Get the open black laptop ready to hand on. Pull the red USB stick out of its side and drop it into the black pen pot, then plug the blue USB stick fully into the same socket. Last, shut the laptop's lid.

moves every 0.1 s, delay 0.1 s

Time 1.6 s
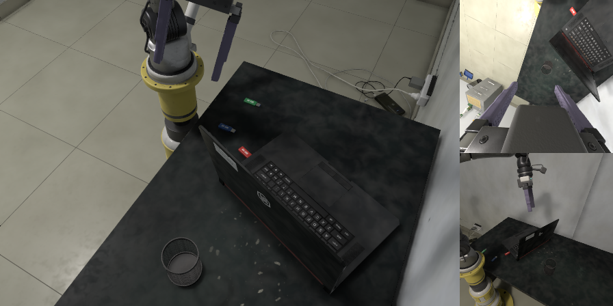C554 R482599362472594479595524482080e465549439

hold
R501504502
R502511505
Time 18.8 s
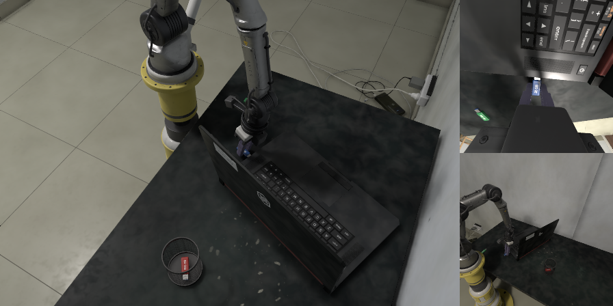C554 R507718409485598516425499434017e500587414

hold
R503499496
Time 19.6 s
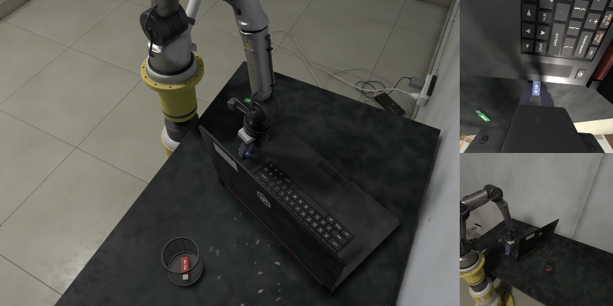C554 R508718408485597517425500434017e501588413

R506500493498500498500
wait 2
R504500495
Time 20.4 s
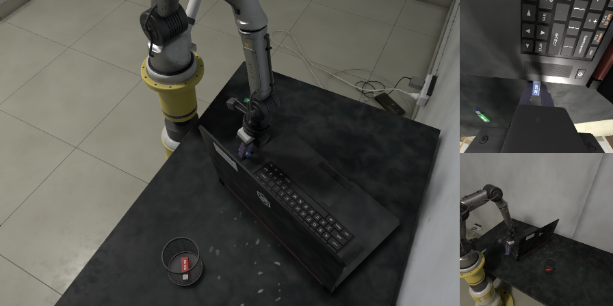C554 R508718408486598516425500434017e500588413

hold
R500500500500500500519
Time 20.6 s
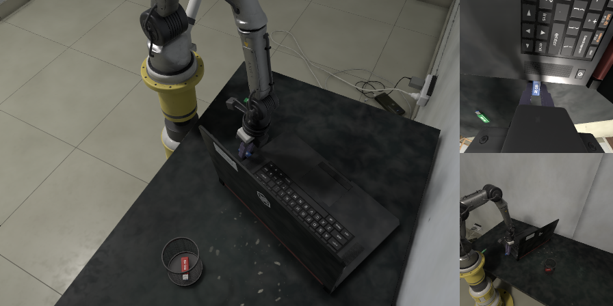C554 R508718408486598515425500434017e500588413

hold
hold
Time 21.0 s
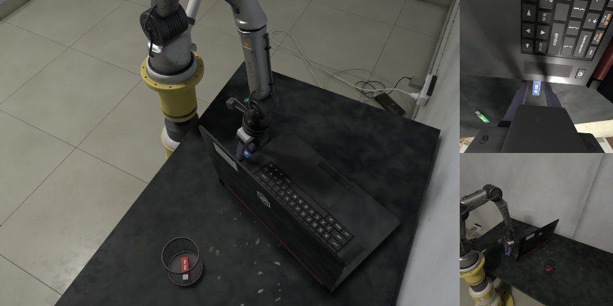C554 R508718408486598515425500434036e500588413

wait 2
R498493502
R497485503
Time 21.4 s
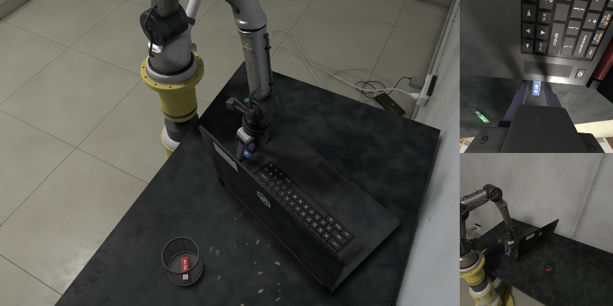C554 R508718408486598515425500434036e500588413

R495473501499501499500
R495463496496502497464
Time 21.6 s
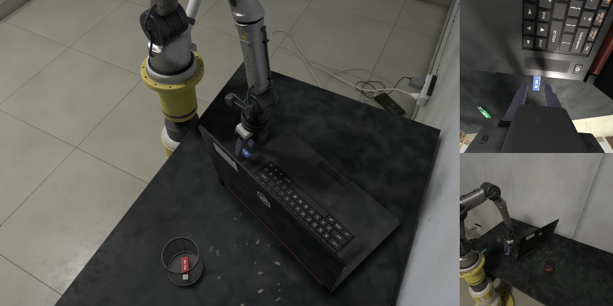C554 R507714409487598515425500434036e498585415

R498459483491503491500
R502458471486503487500
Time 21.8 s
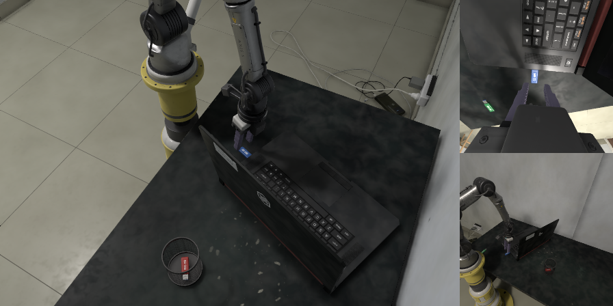C554 R506705407491599511424500436025e493578419

R504459465481503485500
R504460465479502484500
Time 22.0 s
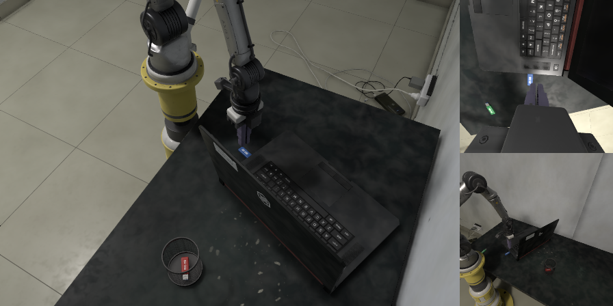C554 R507696400503600499422501437000e484571424

R504460466478501484500
R504459466478501485500
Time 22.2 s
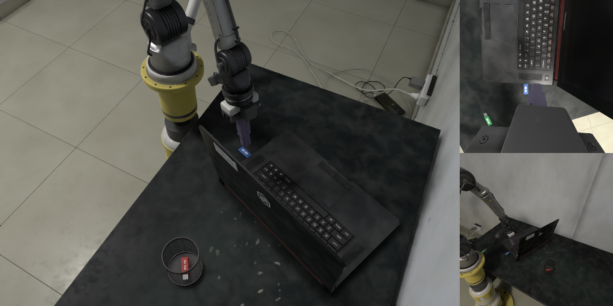C554 R508687392515597483421501438000e475565431

R503456464479501487500
R502453462481501490500
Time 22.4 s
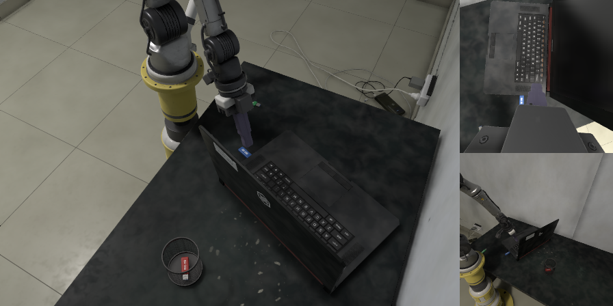C554 R509678385526591467421500439000e468563438

R500451461487501496500
R499451461493500500500
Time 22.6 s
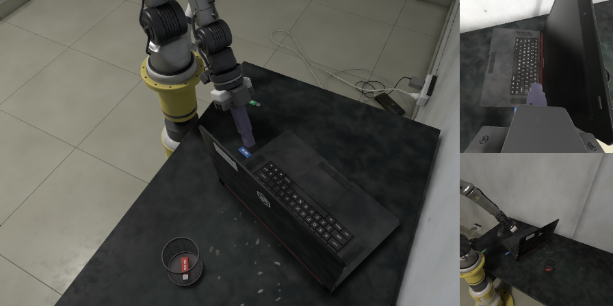C554 R510667377531584456421497439000e463561444

R498454460497499501500
R498458457
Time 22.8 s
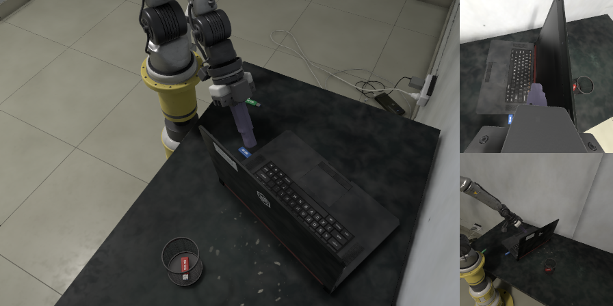C554 R510656368531583453421495439000e461559446

R497468452501499498500
R496480449502499495500
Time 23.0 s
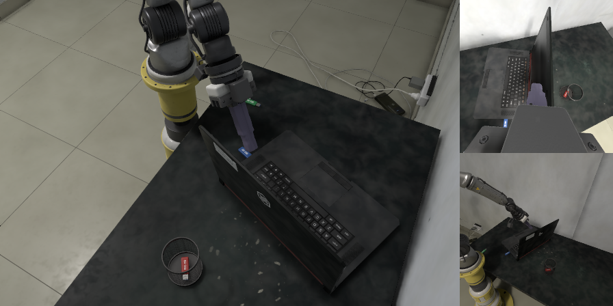C554 R509647358531582453421495439000e461558444

R496496452502500496500
R496510460501502498500
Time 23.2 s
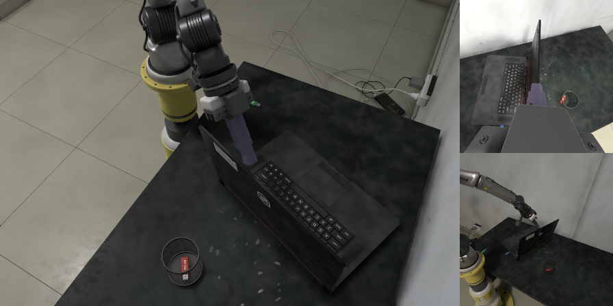C554 R509644347535582455421499438000e463558438

R498522473
R501529484499502500500
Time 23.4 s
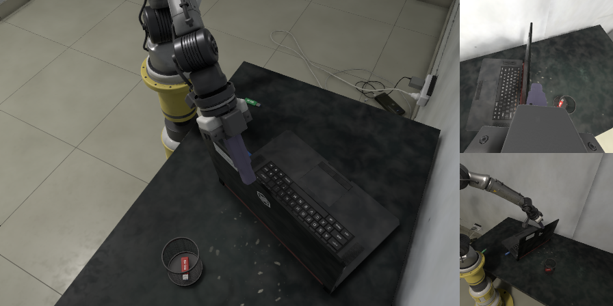C554 R508646341535582455421501439000e465560430

R502526491
R502519495
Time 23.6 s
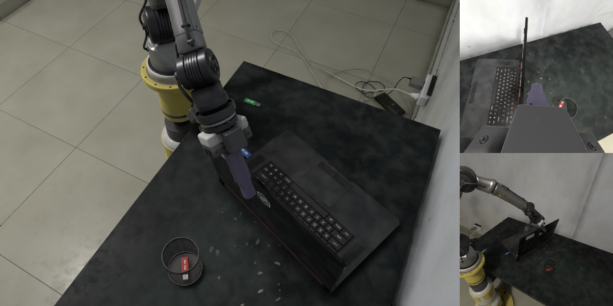C554 R508654336534582455420500440000e467563424

R501510498
hold
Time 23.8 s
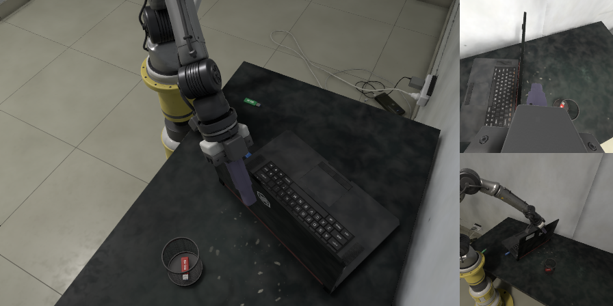C554 R509658335534582454420500440000e468565422

hold
R504498505500498500500
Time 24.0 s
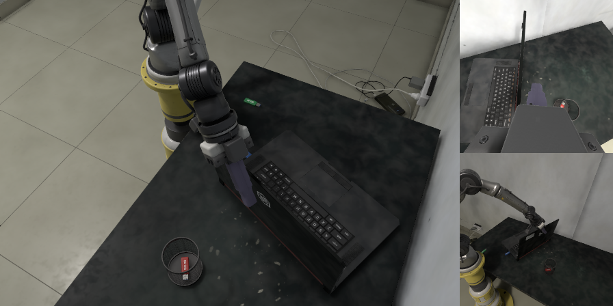C554 R509658335534582454420500440000e468566421

R510497510500497500500
R516497514500496500500
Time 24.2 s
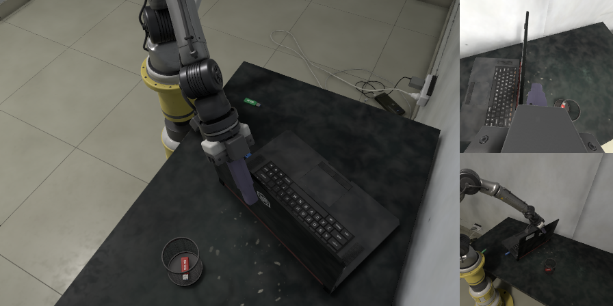C554 R510657337535582455421500439000e468565422

R521496518500494500500
R529497525500491500500
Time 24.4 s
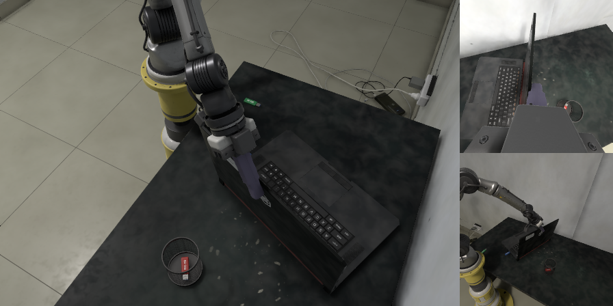C554 R512657339536582455422500437000e468565424

R536499531500489500500
R539504535501488500500
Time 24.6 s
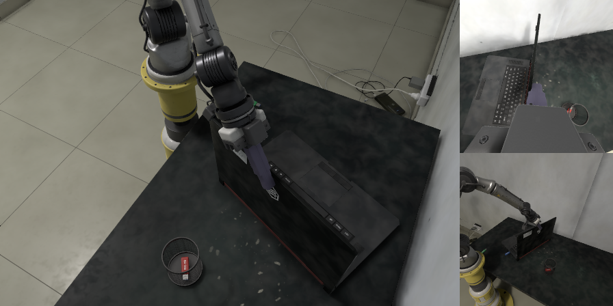C554 R520655345539582457427499431000e469564426

R540509536502488500500
R539515536502488500500
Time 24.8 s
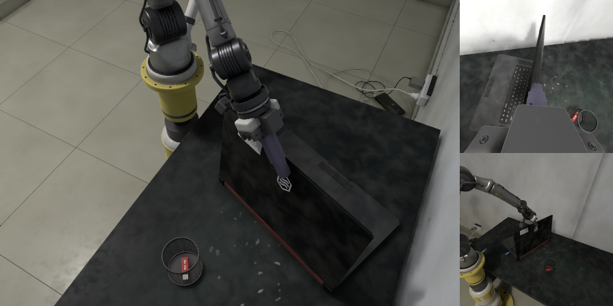C554 R528656352543581461433499426000e470564428

R538520536501487500500
R536525535502488500500
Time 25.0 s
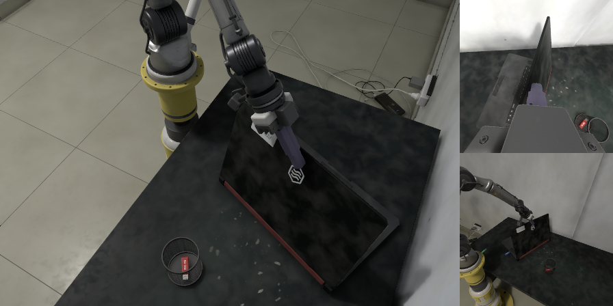C554 R536658358546581464439499420000e472565429

R533530533502488501500
R531534532502489501500
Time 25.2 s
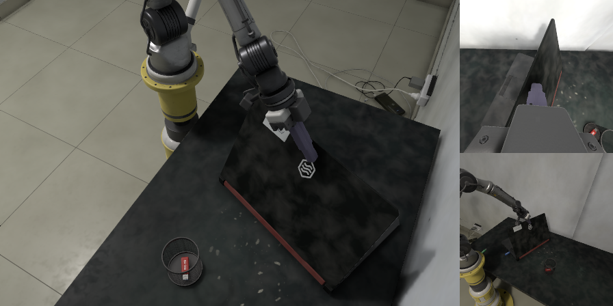C554 R542661363548581467444499417000e475567430

R529538531502490501500
R526541528502490501500
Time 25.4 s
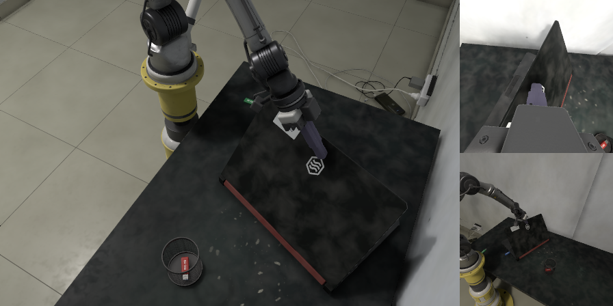C554 R551669371551581471452499412000e478571430

R523543526502491501500
R520546523502493501500
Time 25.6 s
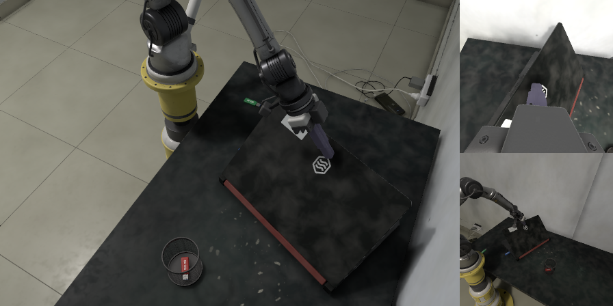C554 R556676376553581475458499409000e482576429

R518548521502493501500
R515550518502494502500
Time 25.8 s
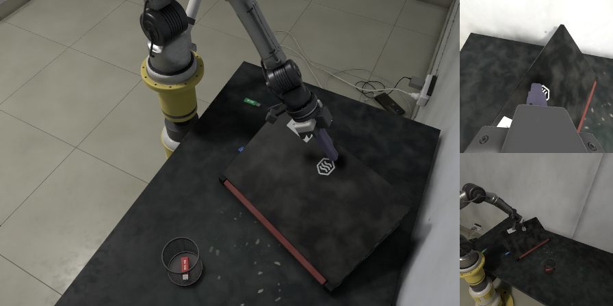C554 R561685380554581477462499407000e485583429

R511551516502495502500e517536494
R507547513e514533494
